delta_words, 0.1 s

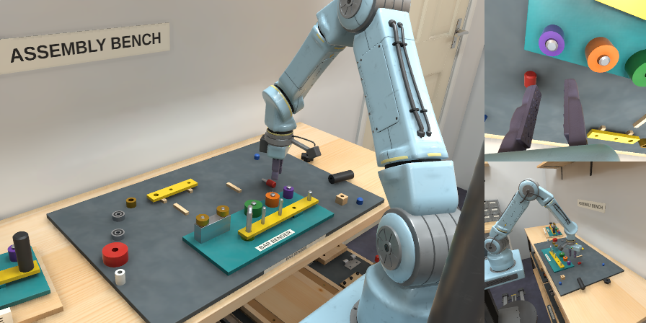R 112 538 1022, 0 100 0, -29 0 -96, 28. Base. Camera 622, 2 44 90, 100 -5 0

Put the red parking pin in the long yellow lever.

R left 5 down 9 away 31 cw 14 B500500500
